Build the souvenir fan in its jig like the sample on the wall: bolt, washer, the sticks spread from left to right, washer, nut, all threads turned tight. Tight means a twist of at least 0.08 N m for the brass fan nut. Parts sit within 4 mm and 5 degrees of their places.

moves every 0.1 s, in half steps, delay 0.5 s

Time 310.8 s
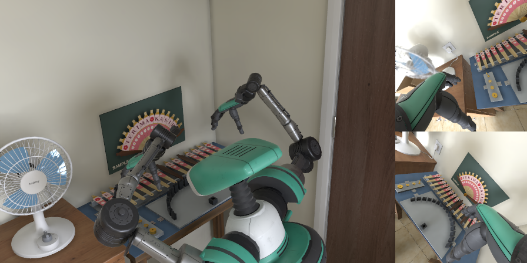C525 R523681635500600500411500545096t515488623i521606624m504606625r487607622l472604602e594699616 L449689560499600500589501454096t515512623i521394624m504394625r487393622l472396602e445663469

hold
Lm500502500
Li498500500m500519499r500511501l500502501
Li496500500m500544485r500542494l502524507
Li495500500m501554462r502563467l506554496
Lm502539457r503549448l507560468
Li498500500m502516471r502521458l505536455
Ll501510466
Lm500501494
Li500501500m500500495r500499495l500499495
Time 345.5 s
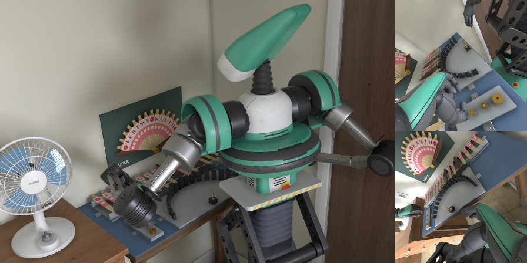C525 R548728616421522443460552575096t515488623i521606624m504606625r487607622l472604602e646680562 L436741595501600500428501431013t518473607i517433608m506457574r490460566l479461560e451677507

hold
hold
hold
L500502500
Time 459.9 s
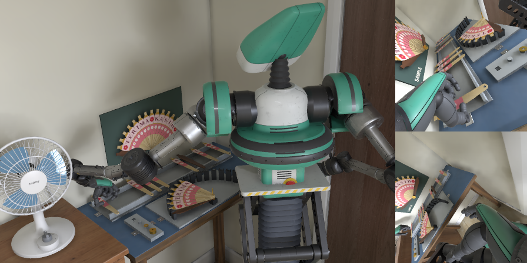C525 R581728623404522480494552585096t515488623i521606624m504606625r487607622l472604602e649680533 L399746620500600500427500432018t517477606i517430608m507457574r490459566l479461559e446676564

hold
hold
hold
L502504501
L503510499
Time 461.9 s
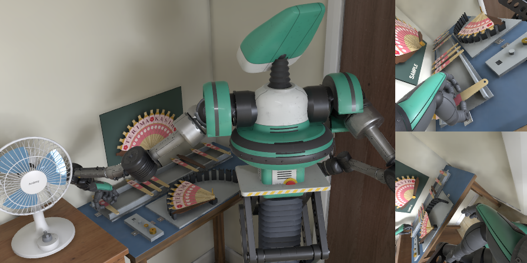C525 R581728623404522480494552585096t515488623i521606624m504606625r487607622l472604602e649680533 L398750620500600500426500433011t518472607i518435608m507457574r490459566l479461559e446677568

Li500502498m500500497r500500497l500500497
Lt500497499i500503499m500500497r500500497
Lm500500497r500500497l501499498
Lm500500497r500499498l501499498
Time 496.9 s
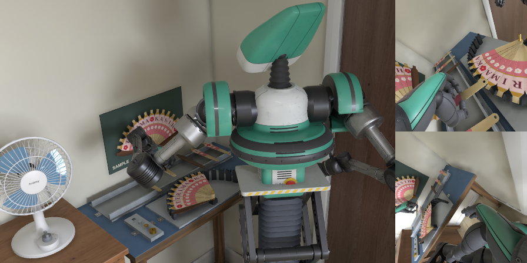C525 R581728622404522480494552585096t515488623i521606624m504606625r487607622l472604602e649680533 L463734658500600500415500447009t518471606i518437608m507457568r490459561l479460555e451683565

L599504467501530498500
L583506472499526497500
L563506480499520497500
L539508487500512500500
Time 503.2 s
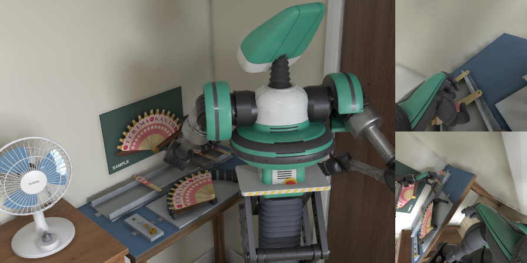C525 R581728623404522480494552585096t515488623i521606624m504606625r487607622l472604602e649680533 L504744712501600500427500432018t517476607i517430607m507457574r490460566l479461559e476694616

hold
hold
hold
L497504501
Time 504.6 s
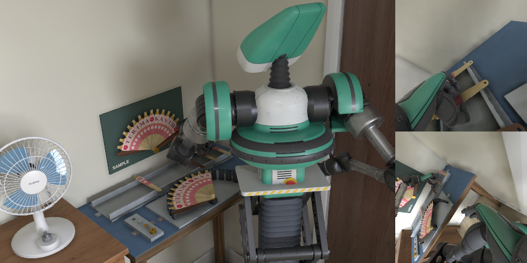C525 R581728623404522480494552585096t515488623i521606624m504606625r487607622l472604602e649680533 L500749716500600500427500432018t517476607i517430607m507457574r490460566l479461559e478693618

Li500505500
Lt500498500i500506500
Li500505500
Lt500498500i501505500
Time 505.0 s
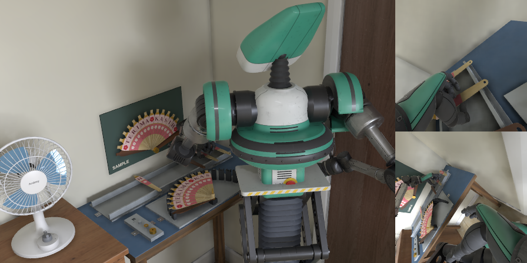C525 R581728623404522480494552585096t515488623i521606624m504606625r487607622l472604602e649680533 L500750716500600500427500432016t517475607i517431608m507457574r490460566l479461559e478693618

Lt500500499i500502499
Lt500499498i500502498m500500498r500500498l500500498
Lt500497498i500504498m500500497r500500497
Lm500500497r500500497l500500497
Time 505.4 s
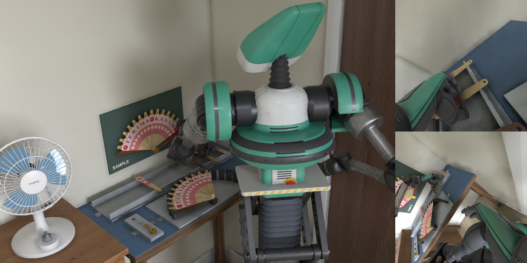C525 R581728623404522480494552585096t515488623i521606624m504606625r487607622l472604602e649680533 L500750716500600500427500432009t517472607i518438609m507457574r490460566l479461559e478693618

Lm500500497r500499498l500499498
Lt500498499i501504498r500499498
Lm500499498l500499499
L500498500
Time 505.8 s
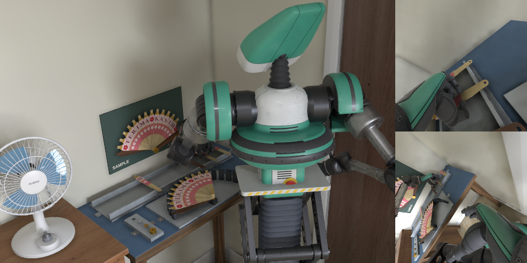C525 R581728623404522480494552585096t515488623i521606624m504606625r487607622l472604602e649680533 L499750716500600500427500432009t517471606i518438608m507457572r490460564l479461558e478693618

L500490500
L499476502
L499462502
L501450498
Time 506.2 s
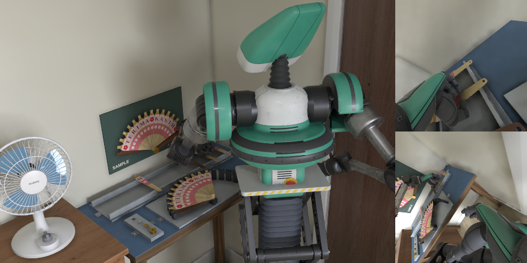C525 R581728623404522480494552585096t515488623i521606624m504606625r487607622l472604602e649680533 L499750716500600500427500432008t518471607i518438608m507456569r490459561l478460556e478693618

L503444490500504500500
L504450472500510500500
L505464448500516500500
L509480425498524499500
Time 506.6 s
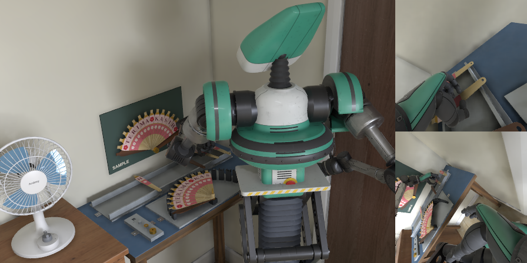C525 R581728623404522480494552585096t515488623i521606624m504606625r487607622l472604602e649680533 L499744716500600500427500432008t518470607i518438608m507456568r490459561l478460555e477692618

L513490405498530499500e471516436
L515498392499534497500
L515502388499536497500
L514502389498536499500
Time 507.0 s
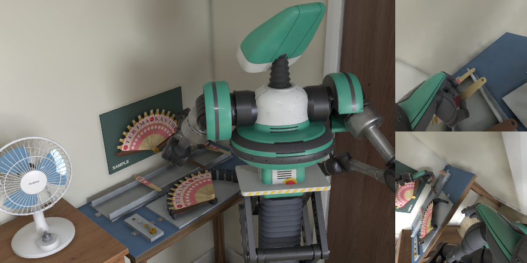C525 R582728623404522480494552585096t515488623i521606624m504606625r487607622l472604602e649680533 L500735710499600501423500436008t518470607i518438608m507456568r490459561l478460555e472692614

L515504388498536499500
L515504388498536499500
L515504388498538499500
L514504389498536499500
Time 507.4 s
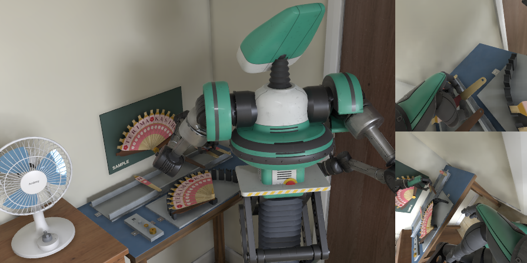C525 R581728623404522480494552585096t515488623i521606624m504606625r487607622l472604602e649680533 L503734689500600501410500456008t518470607i518438608m507456568r490459561l478460555e465695599

L513504391498536499500
L514506403498532499500
L510508422498526499500e489482453
L507510445498518499500
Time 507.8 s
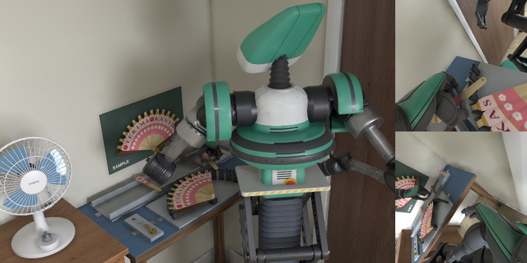C525 R581728623404522480494552585096t515488623i521606624m504606625r487607622l472604602e650680533 L505734666499600501402500480008t518470607i518438608m507456568r490459561l478460555e458692585

L503510470498510499500
L502508488
hold
hold
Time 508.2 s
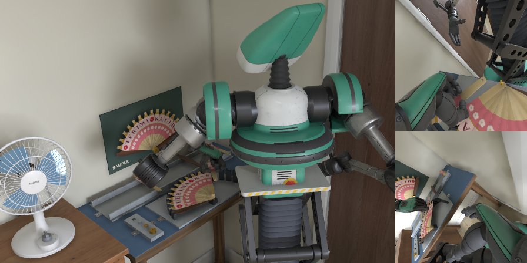C525 R581728622404522480494552585096t515488623i521606624m504606625r487607622l472604602e650680533 L508736646499600501400499503008t518470607i518438608m507456568r490459561l478460555e453687573

hold
hold
hold
hold
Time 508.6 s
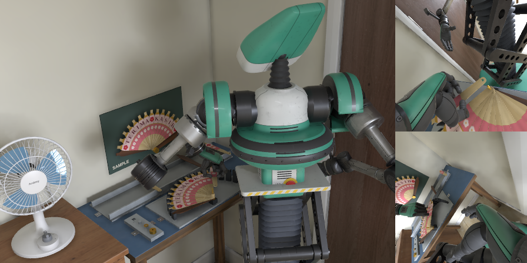C525 R581728623404522480494552585096t515488623i521606624m504606625r487607622l472604602e649680533 L508737642500600500400500507008t518470607i518438608m507456568r490459561l478460555e453686570

hold
L496502498504504500500
L494504499506508501500
L492508498508512502500
L492510498508512502500
L494512499
L497512501502502501500
L500510500
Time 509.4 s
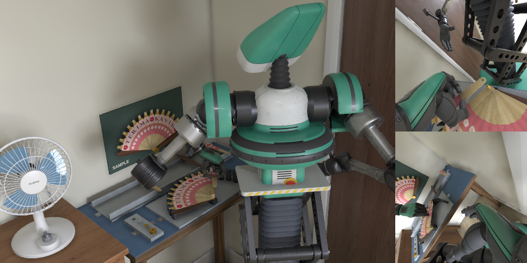C525 R581728623404522480494552585096t515488623i521606624m504606625r487607622l472604602e649680533 L508737642500600502400499510008t518470607i518438608m507456568r490459561l478460555e452686570

L500508500
hold
hold
hold
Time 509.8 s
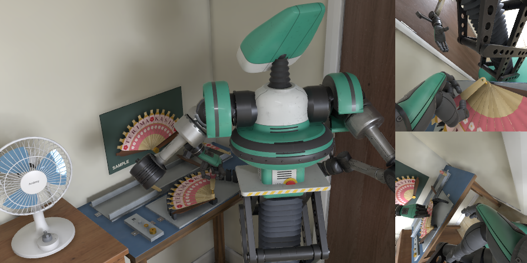C525 R581728623404522480494552585096t515488623i521606624m504606625r487607622l472604602e649680533 L506739642499600506401498515008t518470607i518438608m507456568r490459561l478460555e452685570

L500508500
L500514500
L500516500498500499500
L500514500i500503499
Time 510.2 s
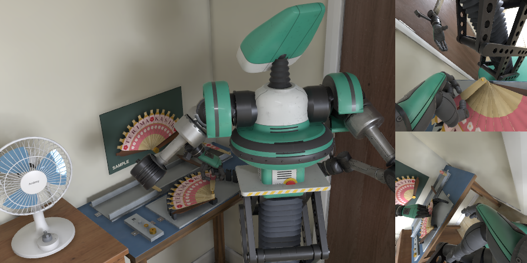C525 R581728623404522480494552585096t515488623i521606624m504606625r487607622l472604602e649680533 L506740642499600506401498515008t518470607i518438608m507456568r490459561l478460555e452686570

Lt500499500i500501500
Lt500501500i500499500
Lt500502500
Lt500503500i500498499
Lt499504500i499494500m500500501r500500501l500500501
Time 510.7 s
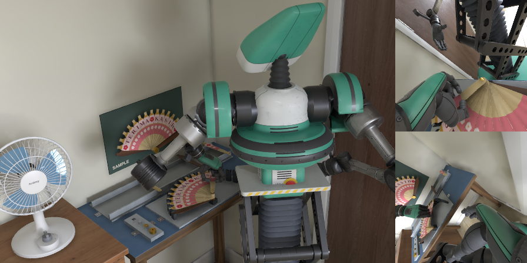C525 R581728623404522480494552585096t515488623i521606624m504606625r487607622l472604602e649680533 L506743642499600505401498515008t518470607i518438608m507456568r490459561l478460555e453686570

Lt499505500i499493500m500500503r500501503l500501502
Lt499503500m500501504r500500502l500500502
Li500498499m500501504r500500502l500500502
Lr500500502
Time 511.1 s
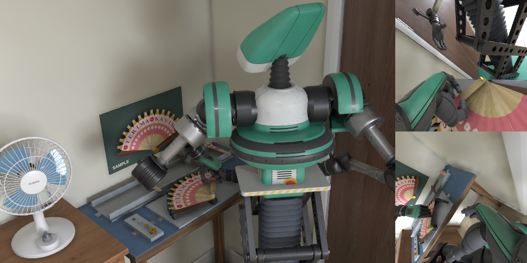C525 R581728623404522480494552585096t515488623i521606624m504606625r487607622l472604602e649680533 L506743642499600505401498515010t518472607i518437608m507456568r490459561l478460555e453686570

hold
Lr500500502l501500501
hold
Ll501501501
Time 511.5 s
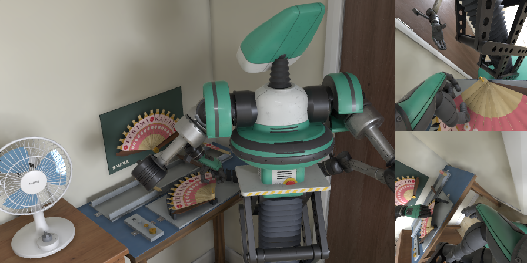C525 R581728623404522480494552585096t515488623i521606624m504606625r487607622l472604602e649680533 L506743642499600505401498515018t517477607i517430608m507457572r490459563l478460557e453686570

Lm500500501
hold
L500494500
L500484500
L495472502499498502500
L485466503499494502500
L466468504500486500500
L448474504498478499500
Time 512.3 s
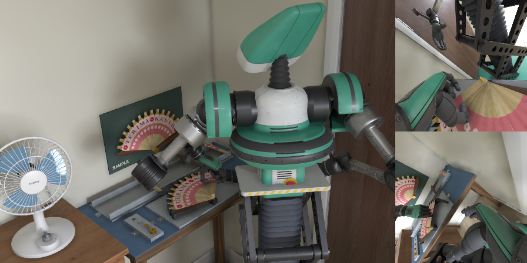C525 R581728623404522480494552585096t515488623i521606624m504606625r487607622l472604602e649680533 L506743642499600505401498515018t517477607i517430607m507457574r490460566l479461560e453686570

L426486506498470499500e497484464
L414498508498464499500
L408504507498462499500
L407504509498462499500
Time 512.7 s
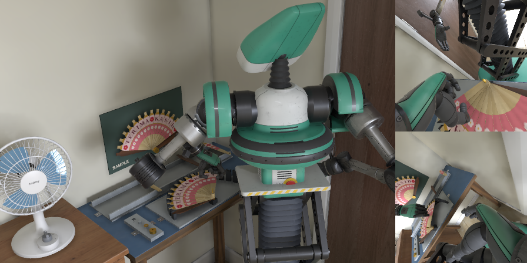C525 R582728623404522480494552585096t515488623i521606624m504606625r487607622l472604602e649680533 L502736642499600505400498508018t517477607i517430607m507457574r490460566l479461560e451683568

L407504509498462499500
L407506509497460501500
L407506509497460501500
L407504509497462501500
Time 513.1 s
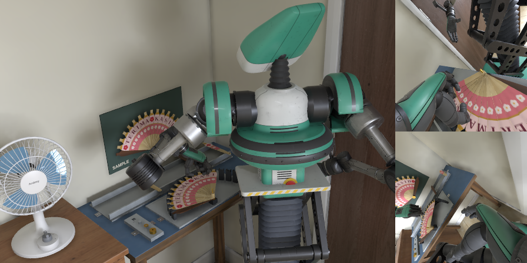C525 R581728623404522480494552585096t515488623i521606624m504606625r487607622l472604602e649680533 L487735644499600504401500486018t517477607i517430607m507457574r490460566l479461560e451681561

L408504507497462501500
L411508509498464499500
L417518514498468499500
L428528520499476502500
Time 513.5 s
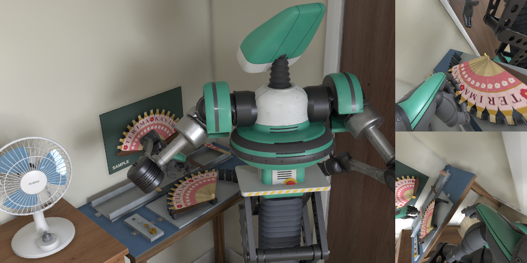C525 R581728623404522480494552585096t515488623i521606624m504606625r487607622l472604602e649680533 L467735646500600502409500459018t517477607i517430607m507457574r490460566l479461560e452681556

L443536526499486502500
L457540529499492502500
L469532529
L478522524
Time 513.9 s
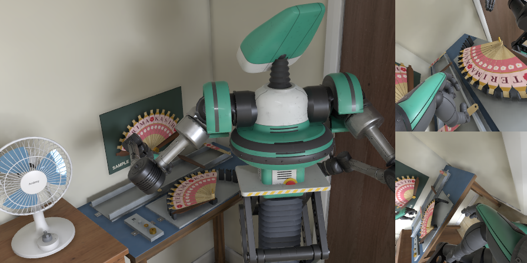C525 R581728622404522480494552585096t515488623i521606624m504606625r487607622l472604602e649680533 L449737649501600500422501437018t517477607i517430607m507457574r490460566l479461560e453682557

L485510515
L493504510
hold
hold
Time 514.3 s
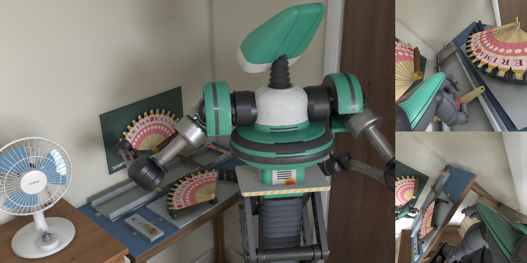C525 R581728623404522480494552585096t515488623i521606624m504606625r487607622l472604602e649680533 L439744655500600499427500431018t517477607i517430607m507457574r490460566l479461560e451683565

hold
hold
hold
L501504498
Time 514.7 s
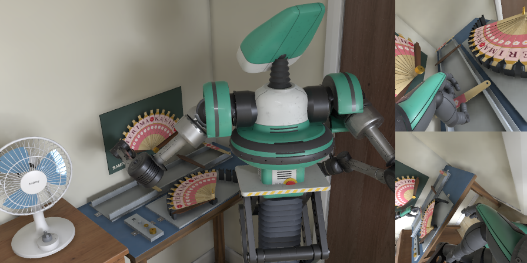C525 R581728622404522480494552585096t515488623i521606624m504606625r487607622l472604602e649680533 L437745657500600500427500431018t517477607i517430607m507457574r490460566l479461560e451683569

L504510497500502500500
L505518498
L507520499
L504518500
L500512500
L500506500
hold
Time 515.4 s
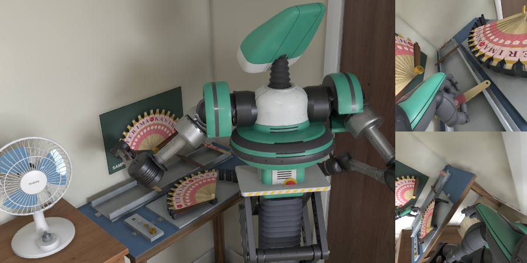C525 R581728623404522480494552585096t515488623i521606624m504606625r487607622l472604602e649680533 L437747657500600500427500432018t517477607i517430607m507457574r490460566l479461560e451684569

Lt500497499i500502500
Lt501494499i501505500
hold
Li500505500
